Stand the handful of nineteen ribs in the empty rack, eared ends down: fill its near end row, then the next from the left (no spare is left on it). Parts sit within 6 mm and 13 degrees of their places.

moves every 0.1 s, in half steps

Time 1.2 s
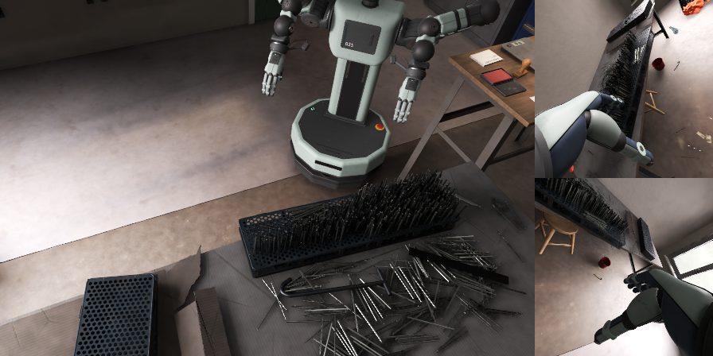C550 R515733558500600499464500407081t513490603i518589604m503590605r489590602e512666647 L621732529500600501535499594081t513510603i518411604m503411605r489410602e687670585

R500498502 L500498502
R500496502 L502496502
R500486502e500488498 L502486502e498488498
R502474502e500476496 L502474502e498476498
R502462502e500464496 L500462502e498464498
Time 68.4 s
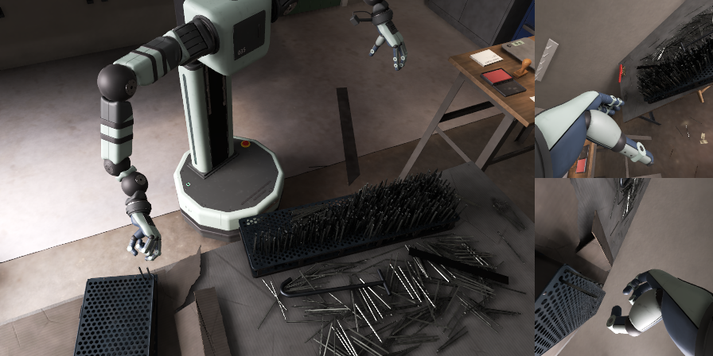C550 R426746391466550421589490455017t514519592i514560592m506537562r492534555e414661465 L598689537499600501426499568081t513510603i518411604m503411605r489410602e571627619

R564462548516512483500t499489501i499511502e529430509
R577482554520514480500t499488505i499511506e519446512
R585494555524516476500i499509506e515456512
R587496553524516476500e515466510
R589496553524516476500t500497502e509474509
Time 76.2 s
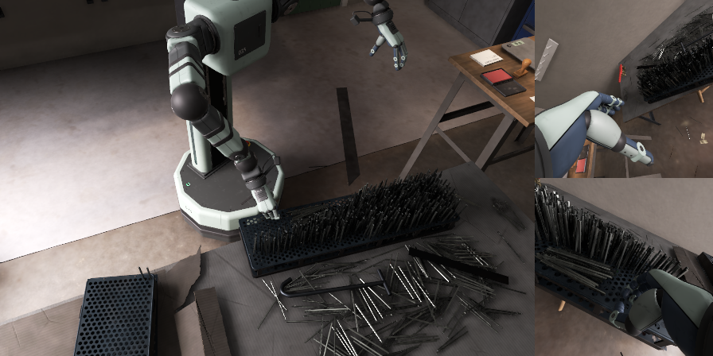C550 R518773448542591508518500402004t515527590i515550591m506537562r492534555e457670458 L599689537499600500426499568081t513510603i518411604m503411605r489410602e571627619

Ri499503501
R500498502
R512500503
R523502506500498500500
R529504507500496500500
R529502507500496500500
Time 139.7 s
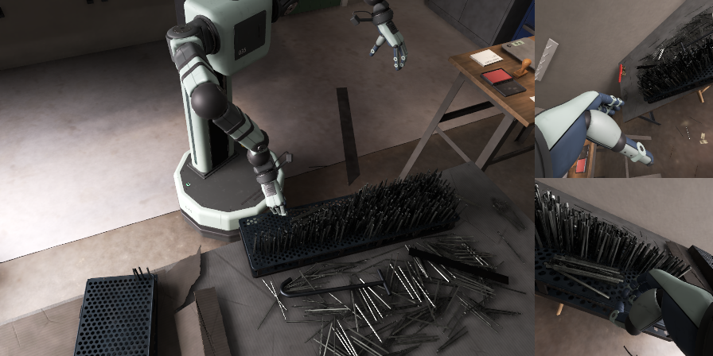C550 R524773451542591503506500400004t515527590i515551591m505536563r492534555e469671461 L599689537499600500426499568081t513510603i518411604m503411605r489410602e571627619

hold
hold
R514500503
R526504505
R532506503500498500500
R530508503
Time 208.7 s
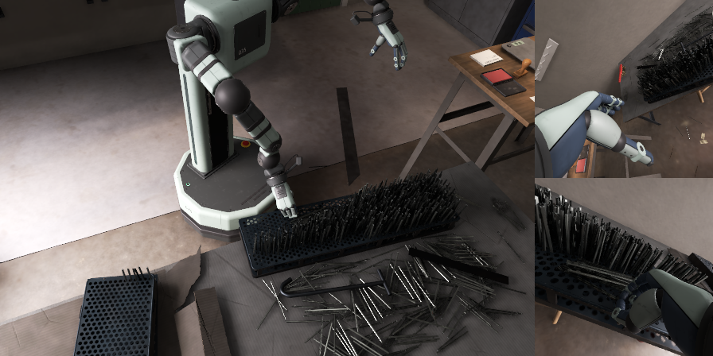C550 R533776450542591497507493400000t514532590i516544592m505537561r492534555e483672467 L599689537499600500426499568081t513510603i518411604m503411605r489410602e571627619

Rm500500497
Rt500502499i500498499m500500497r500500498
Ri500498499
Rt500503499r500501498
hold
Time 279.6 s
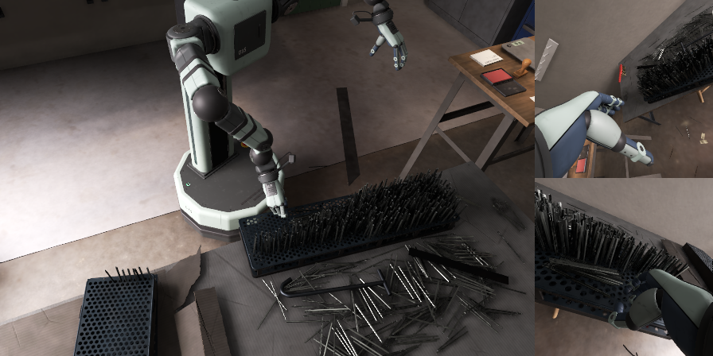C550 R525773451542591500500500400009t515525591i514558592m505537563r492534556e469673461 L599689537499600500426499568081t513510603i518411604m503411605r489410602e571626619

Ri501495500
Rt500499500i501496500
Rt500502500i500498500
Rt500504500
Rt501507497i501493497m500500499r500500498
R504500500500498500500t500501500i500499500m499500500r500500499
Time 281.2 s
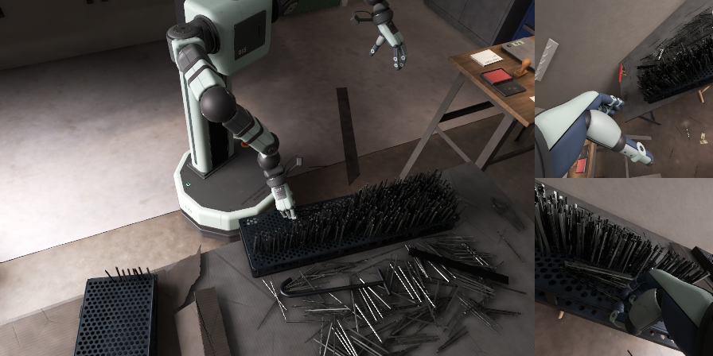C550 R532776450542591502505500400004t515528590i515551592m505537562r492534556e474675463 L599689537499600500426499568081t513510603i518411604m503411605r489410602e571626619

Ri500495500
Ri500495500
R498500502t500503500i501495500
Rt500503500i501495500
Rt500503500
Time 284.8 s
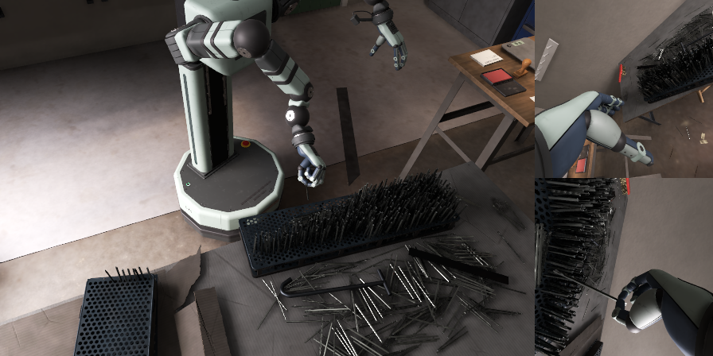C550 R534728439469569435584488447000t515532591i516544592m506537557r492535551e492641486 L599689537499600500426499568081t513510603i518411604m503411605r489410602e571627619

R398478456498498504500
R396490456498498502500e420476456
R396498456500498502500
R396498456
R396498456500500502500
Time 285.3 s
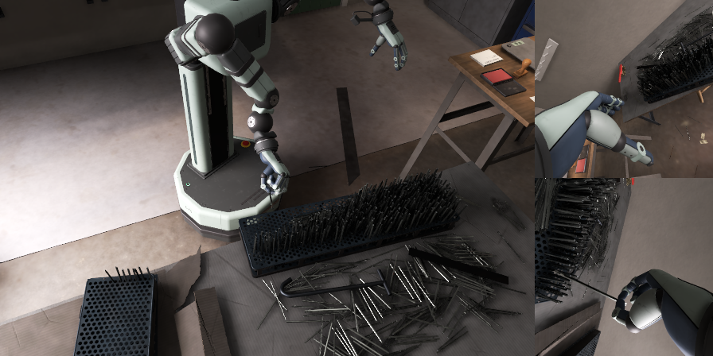C550 R507725427468567433585489449000t515532591i516544592m506537557r492535551e470634476 L599689537499600500426499568081t513510603i518411604m503411605r489410602e571627619

R396498456498498502500
R396498456
R398498456500498502500
R398496454500498502500
R398496456
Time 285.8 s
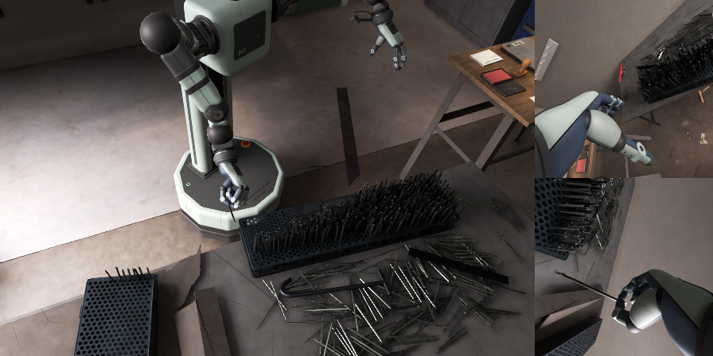C550 R480725415467566432586491450000t515532591i516544592m506537557r492535551e440632472 L598689537499600500426499568081t513510603i518411604m503411605r489410602e571627619

R398496456498498502500
R398498456e453498511
R398498454498498502500e495492508
R396496454e522492500
R396496454498498502500e519506492
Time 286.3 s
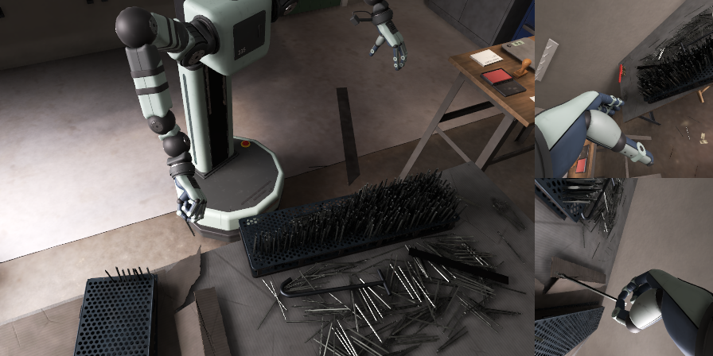C550 R453725403467564431587492451000t515532591i516544592m506537557r492535551e430631474 L598689537499600500426499568081t513510603i518411604m503411605r489410602e571627619

R396496454e505516486
R396498456498498500500e481526484
R396496456498498500500e463532486
R396496456498498502500e455536490
R396498454e453542489
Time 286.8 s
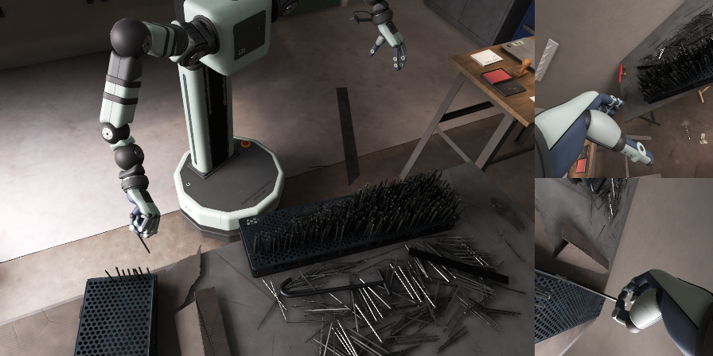C550 R426724391468563429588492453000t515532591i516544592m506537557r492535551e424637471 L598689537499600500426499568081t513510603i518411604m503411605r489410602e571627619

R398496454496500502500e453546491
R398496456496500502500e448552493
R405496461498500502500e456552494
R417496466498500502500e471554487
R442498476
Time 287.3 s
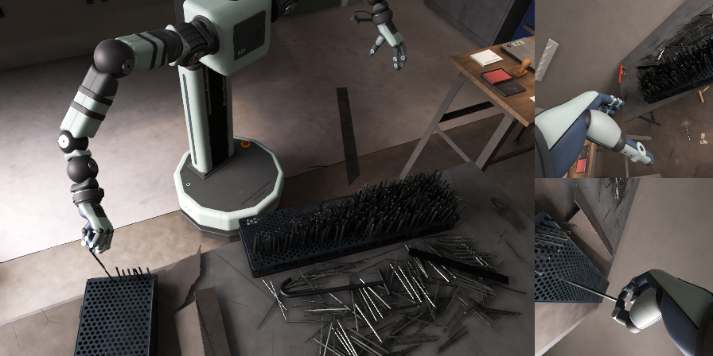C550 R401723379467561428588493454000t515532591i516544592m506537557r492535551e413650469 L598688537499600500426499568081t513510603i518411604m503411605r489410602e571627619

R467498487
R482496494
R490494499
R494496501
hold
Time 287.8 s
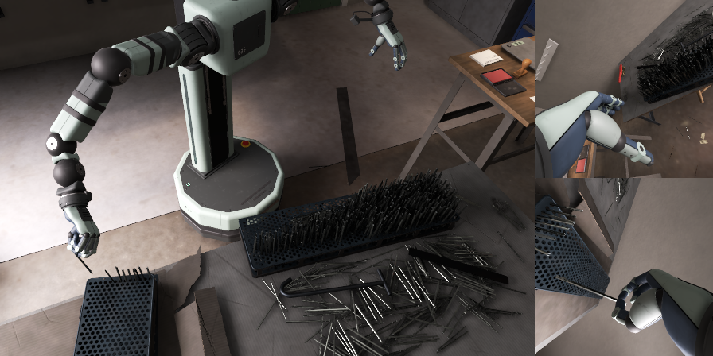C550 R395723377467561428588493454000t515532591i516544592m506537557r492535551e411654469 L598689537499600500426499568081t513510603i518411604m503411605r489410602e571627619

R500498502
hold
hold
R500496502500498500500
R500500502
R502508502
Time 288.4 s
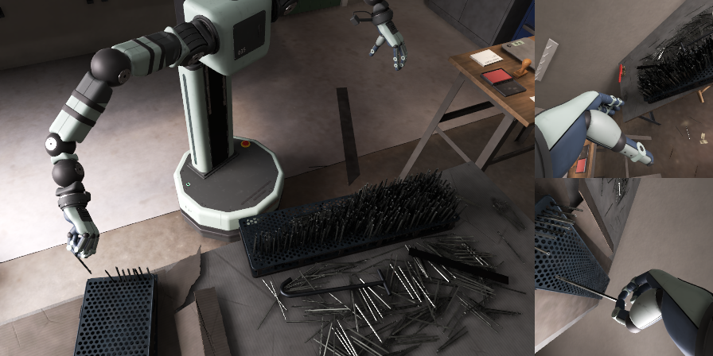C550 R395723377468561428589493454000t515532591i516544592m506537557r492535551e410655469 L598689537499600500426499568081t513510603i518411604m503411605r489410602e571627619

R504518502502500496500
R506526503503500494500
R506534505503500494500
R508536505503500494500
R507536507502500496500
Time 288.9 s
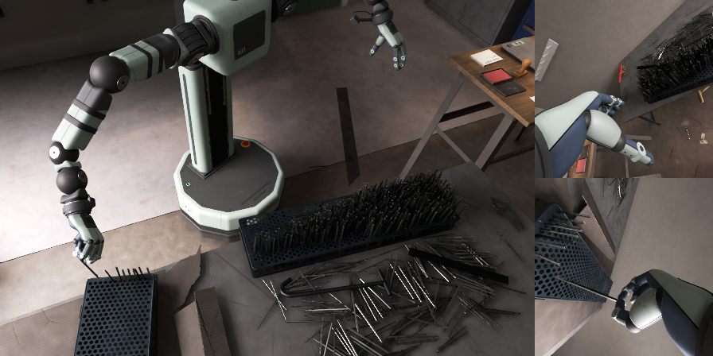C550 R397731377470564429588490454000t515532591i516544592m506537557r492535551e408660468 L598689537499600500426499568081t513510603i518411604m503411605r489410602e571627619

R507532507502500496500
R507528507
R505526511
R505524511
R505522511
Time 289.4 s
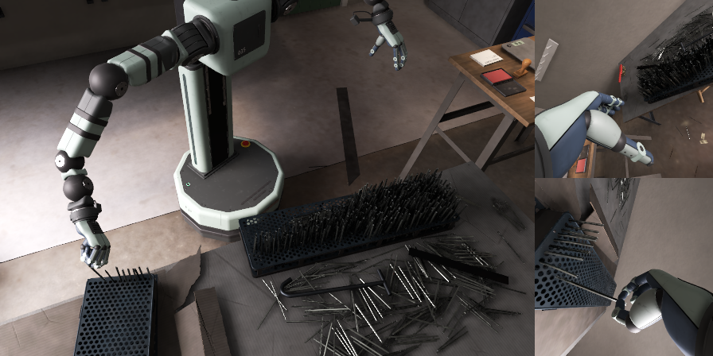C550 R398739379471565430588489454000t515532591i516544592m506537557r492535551e407665468 L598689537499600500426499568081t513510603i518411604m503411605r489410602e571627619

R503520510
R503514508500500498500
R503510508
hold
hold
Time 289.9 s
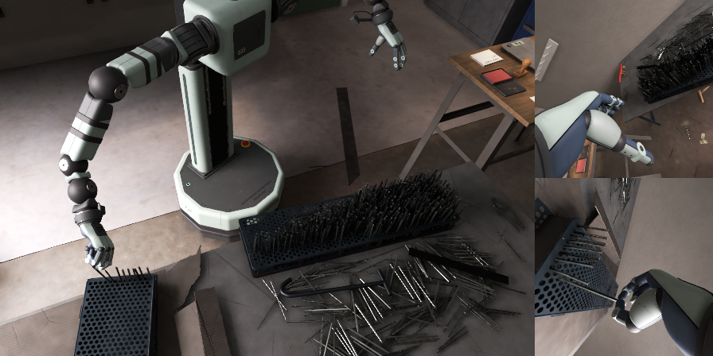C550 R399743380472566430588489454000t515532591i516544592m506537557r492535551e406667469 L598689537499600500426499568081t513510603i518411604m503411605r489410602e571627619

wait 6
R502496504
hold
hold
hold
R497500506
R495500508502498502500
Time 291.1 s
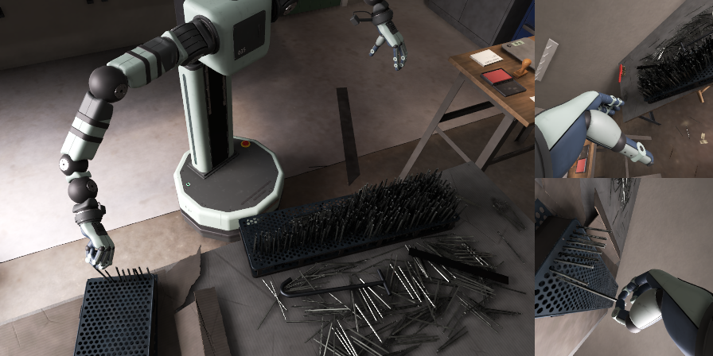C550 R399743380472566430588489454000t515532591i516544592m506537557r492535551e406667469 L598689537499600500426499568081t513510603i518411604m503411605r489410602e571627619

R497502508
R500502504
R502508504
R500510502
R500508502
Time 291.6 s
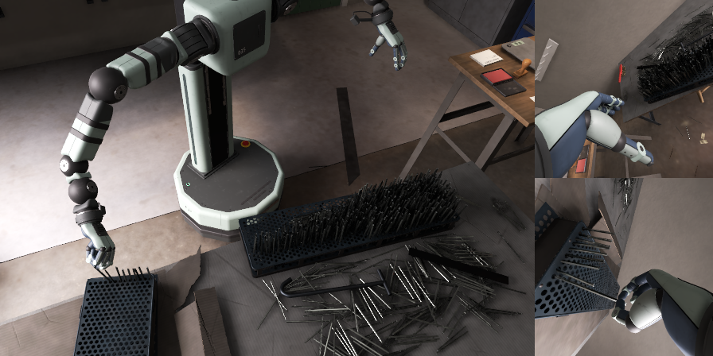C550 R399746381472566430589490455000t515532591i516544592m506537557r492535551e405668469 L598689537499600500426499568081t513510603i518411604m503411605r489410602e571627619

R500504502
R500502502
hold
hold
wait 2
R502498504
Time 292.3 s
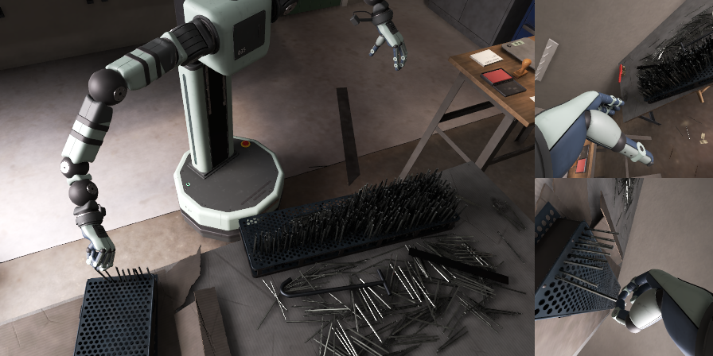C550 R399747381472566430588490454000t515532591i516544592m506537557r492535551e405669469 L598689537499600500426499568081t513510603i518411604m503411605r489410602e571627619

hold
R502498504498500502500
R502498504
R501498506498500502500
R501498506500500502500
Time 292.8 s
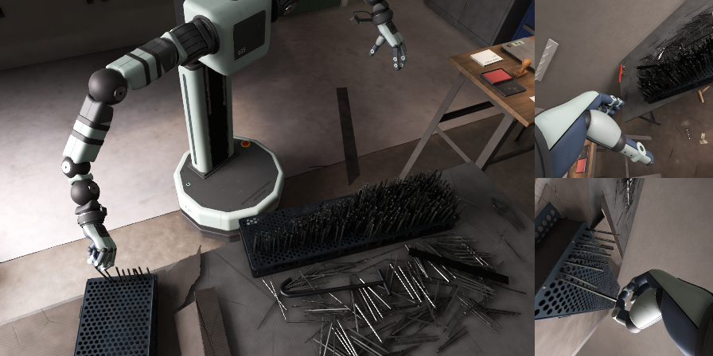C550 R399747381471565430589491455000t515532591i516544592m506537557r492535551e405669469 L598689537499600500426499568081t513510603i518411604m503411605r489410602e571627619

R502498504500500502500
R502498504498500502500
R502500504498500502500
R502502504
R502508504
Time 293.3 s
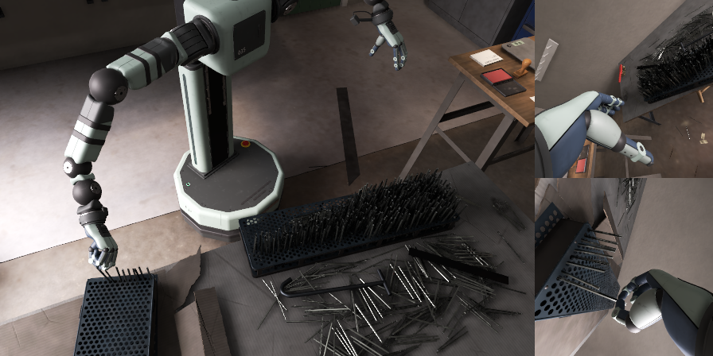C550 R400748382470564429589492455000t515532591i516544592m506537557r492535551e406669468 L598689537499600500426499568081t513510603i518411604m503411605r489410602e571627619

R502510504
R500510504
R500508504
R502504504
R502502504
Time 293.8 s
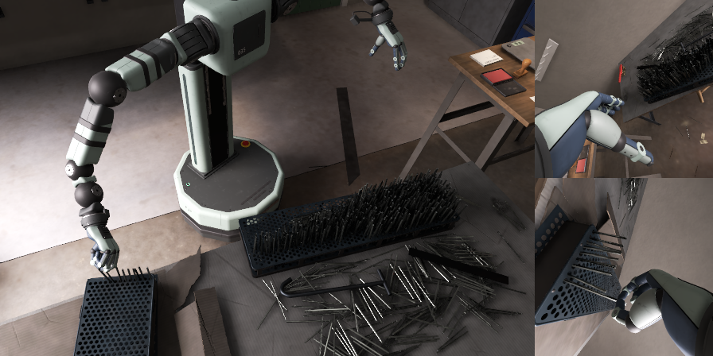C550 R400750382470564429589492455000t515532591i516544592m506537557r492535551e404671469 L598689537499600500426499568081t513510603i518411604m503411605r489410602e571627619

hold
hold
hold
R500500504496500502500
R499504508492500501500
R499508512490500501500
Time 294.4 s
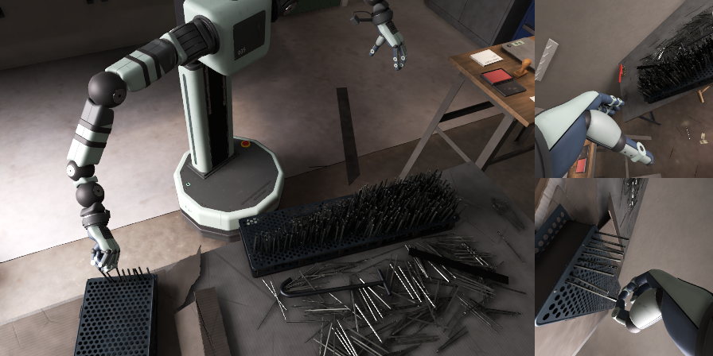C550 R400751383469562428589491455000t515532591i516544592m506537557r492535551e404672469 L598689537499600500426499568081t513510603i518411604m503411605r489410602e571627619

R501508512490500501500
R501510512490500501500
R501508510490500501500
R501506508492500501500
R501506508494500501500t500502499i500498498
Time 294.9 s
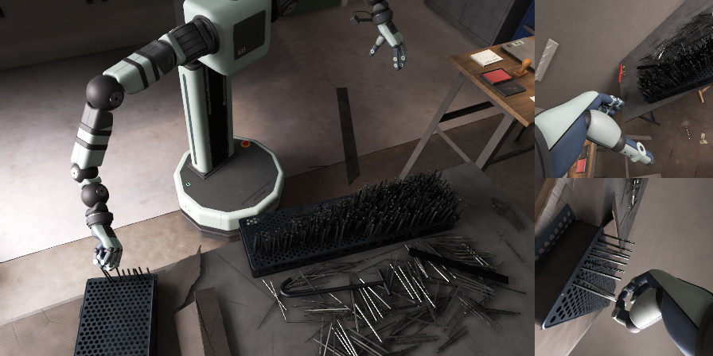C550 R400754385469555423589488456000t515532591i516544592m506537557r492535551e401676471 L598689537499600500426499568081t513510603i518411604m503411605r489410602e571627619

R501502506496500502500t500501500i500499500
R500500504t500499500i500501500
hold
Rt500498500
Rt500496500i499506500m500500502r500499502
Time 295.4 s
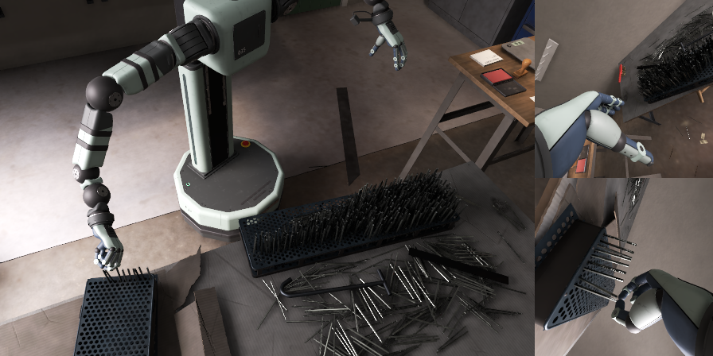C550 R400755385468554422589488456000t515531591i516545592m506537557r492535551e400677472 L598689537499600500426499568081t513510603i518411604m503411605r489410602e571627619

Rt500493500i499509500m500500504r500499503
Rt500493500i499508499m500500504r500499504
Rt500496500i499505499m499500503
Rt500499500m499500502
Rr500500501
Rm500500501
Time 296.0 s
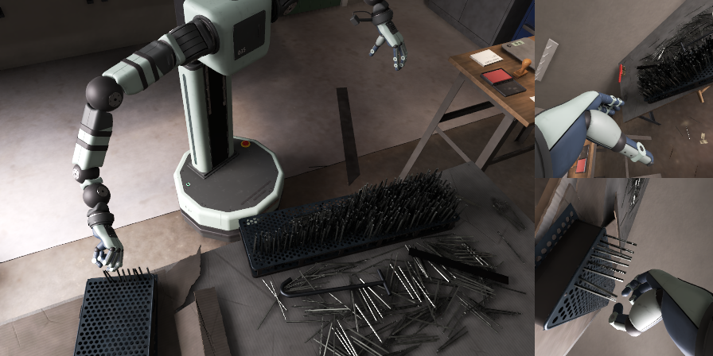C550 R400755385468554422589488456008t514525591i515554591m505537562r492534555e400677472 L598689537499600500426499568081t513510603i518411604m503411605r489410602e571627619

hold
R500494504
R500490504
R500484502
R500480502
hold
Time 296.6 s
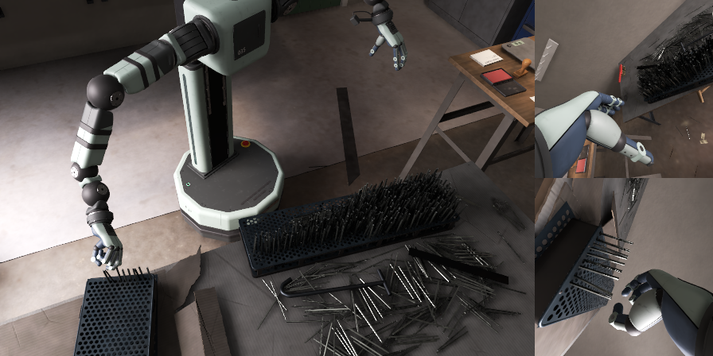C550 R400752385468554422589488456008t514525591i515554591m505537562r492534555e402675470 L598689537499600500426499568081t513510603i518411604m503411605r489410602e571627619

R500492504
hold
hold
hold
R503482508t499496500i499504500
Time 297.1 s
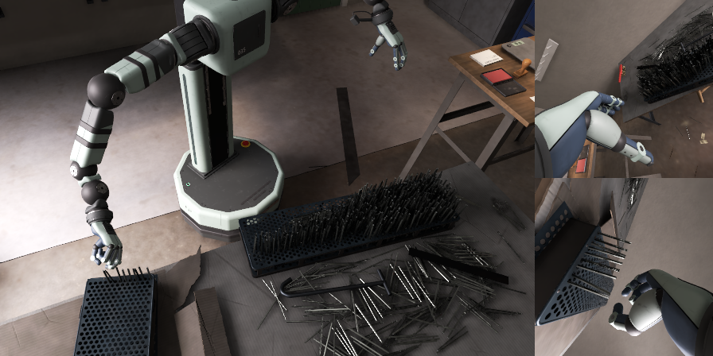C550 R400751385468554422589488456008t514525591i515554591m505537562r492534555e403674470 L598689537499600500426499568081t513510603i518411604m503411605r489410602e571627619

R509464515t499493501i499507500
R527450529504504496500t499490501i499510500
R548448541509508491500t498491500i499511500e552416487
R572462547514512485500t499489501i499511502e551418495
R587482551518514482500t499488505i499512506e548430499
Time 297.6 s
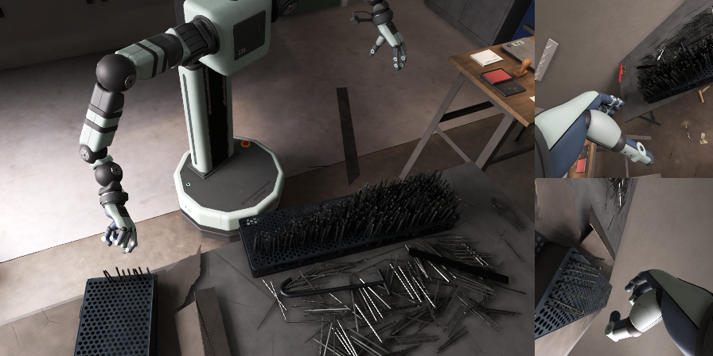C550 R412741394468562428585485449029t513512592i513569593m505537562r492534555e413657467 L599689537499600500426499568081t513510603i518411604m503411605r489410602e571627619

R597494552522514482500i499509506e548440501
R602498550522514480500e544446504
R600498550522514480500t500497502e539452508
R599496552522514480500e535456509
R599496552522514480500
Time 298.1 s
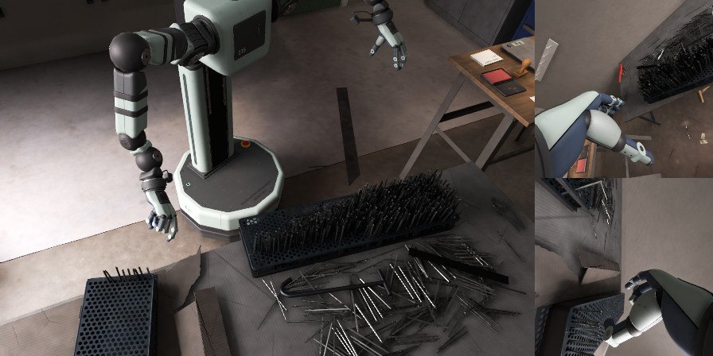C550 R438742407473579446574481436040t512503597i512576598m505537562r492534555e424643468 L598689537499600501426499568081t513510603i518411604m503411605r489410602e571627619

R600496550520514480500
R598496550520514480500
R598496550522514480500
R597498552522514480500e540480506
R595498552522514482500e544486502
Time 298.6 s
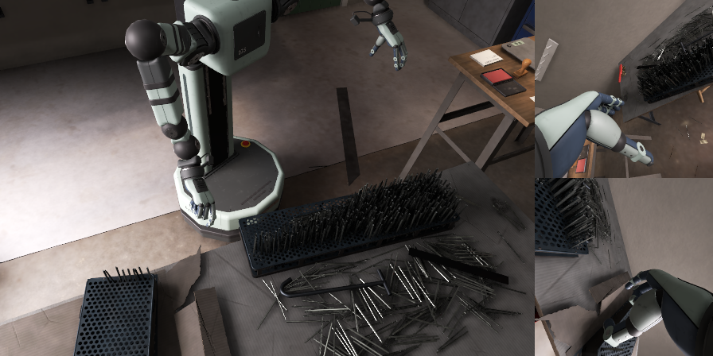C550 R465742420483592464562482423040t512503597i512576598m505537562r492534555e434636470 L599689537499600501426499568081t513510603i518411604m503411605r489410602e571627619

R596498550522514482500e552490501
R596498548522516480500
R596500550522516480500
R596498550520516480500
R596498550520516480500
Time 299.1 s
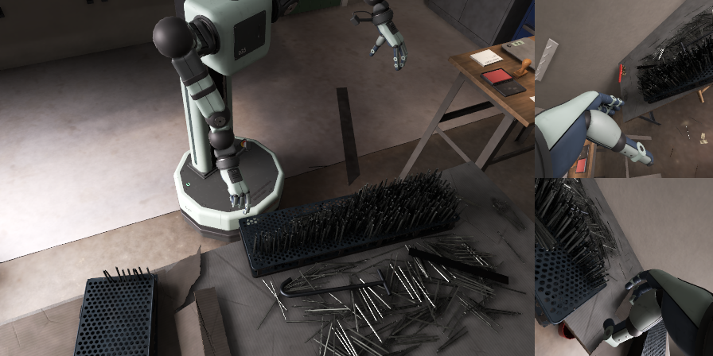C550 R491742433497599484548487413040t512503597i512576598m505537562r492534555e450634471 L599689537499600500426499568081t513510603i518411604m503411605r489410602e571627619

R596500548522514480500
R594512547522514480500
R590526545522516480500
R581550538522516478500
R569568531520514480500
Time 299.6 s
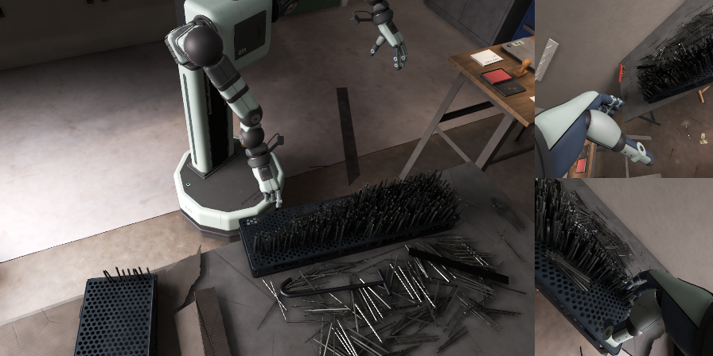C550 R515750445515599503534498406041t512503597i512576598m505537562r492534555e467639471 L599689537499600500426499568081t513510603i518411604m503411605r489410602e571627619

R548576521516512483500
R531570513511510487500
R515550508507506491500
R510530505505502494500
R504514502502502496500
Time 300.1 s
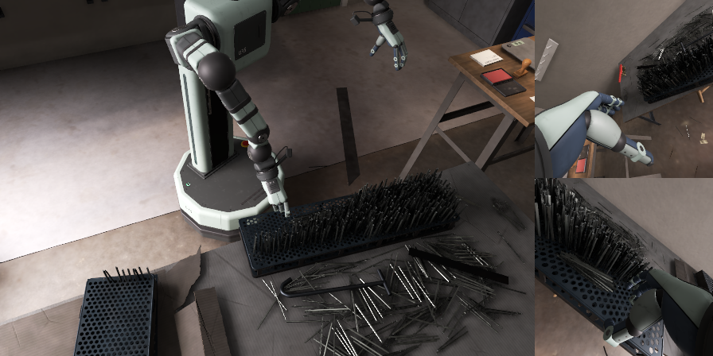C550 R522764448523597510528503404041t512503597i512576598m505537562r492534555e474653467 L599689537499600500426499568081t513510603i518411604m503411605r489410602e571627619

R502508502
hold
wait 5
R498500500
hold
R496500500
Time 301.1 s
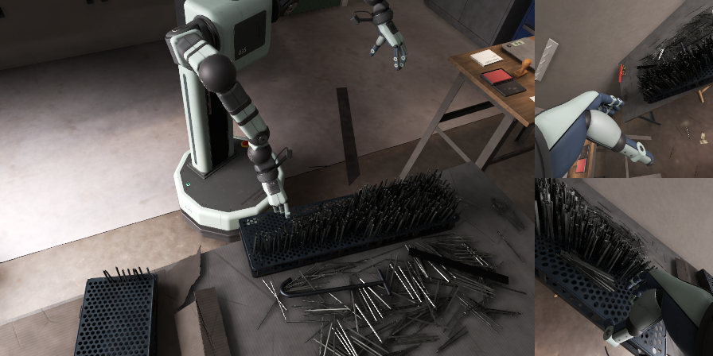C550 R523765448524597510528503404041t512503597i512576598m505537562r492534555e474654466 L599689537499600500426499568081t513510603i518411604m503411605r489410602e571627619

R498500500
hold
hold
R515508512
R532518519500498500500
R540524524500496500500
